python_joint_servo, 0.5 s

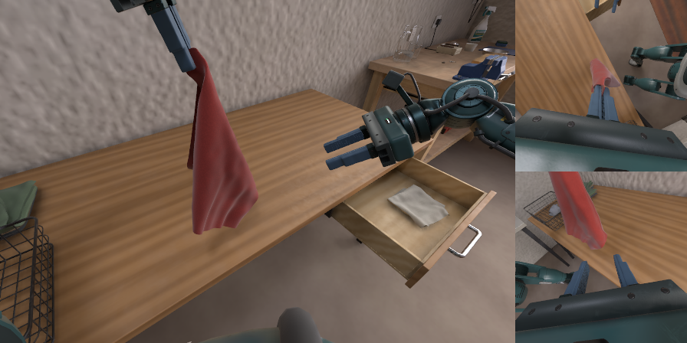R joints 76 48 -68 96 -56 63 -51, 489 -78 1048, 0 84 -55, 100 0 0, 45. L joints 130 42 -96 88 -53 97 -37, 441 164 1221, 8 -28 -96, -100 -3 -7, 2. Torso joints 370. Base. Head 9 40. Camera 113 13 1307, 76 11 -65, 15 -99 0
right.servo_j([1.334, 0.836, -1.187, 1.669, -0.985, 1.091, -0.890])
right.gripper.move(0.045)
left.servo_j([2.272, 0.735, -1.669, 1.538, -0.926, 1.685, -0.643])
left.gripper.move(0.002)
torso.move(0.370)
base.move(0.000, 0.000, 0.000)
head.move(0.149, 0.701)

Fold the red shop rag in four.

right.servo_j([1.225, 0.854, -1.149, 1.680, -0.927, 1.017, -1.001])
left.servo_j([2.337, 0.664, -1.704, 1.466, -0.932, 1.773, -0.665])
left.gripper.move(0.000)
head.move(0.148, 0.701)
